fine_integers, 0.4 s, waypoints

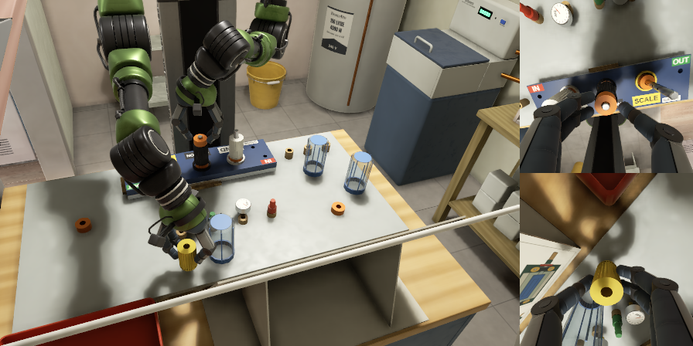R 733 -149 71, 0 1 -100, -62 -78 -1, 29, tips 0 -24 145, 12 22 146, -12 21 146. L 445 -79 143, 3 1 -100, -20 -98 -2, 33, tips 0 26 146, 12 -24 147, -12 -24 146. Base. Camera 1239 -172 722, -72 23 -66, 26 96 5
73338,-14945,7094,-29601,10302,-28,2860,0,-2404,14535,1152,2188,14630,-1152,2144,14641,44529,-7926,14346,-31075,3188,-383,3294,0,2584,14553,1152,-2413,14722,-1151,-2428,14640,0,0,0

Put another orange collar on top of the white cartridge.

65644,-15200,13428,-29956,9382,42,1292,0,-1636,14270,1151,1547,14487,-1152,1502,14453,47656,-3149,15996,-31226,1024,-284,5272,0,3570,14558,1152,-3409,14667,-1151,-3389,14633,1,1,0
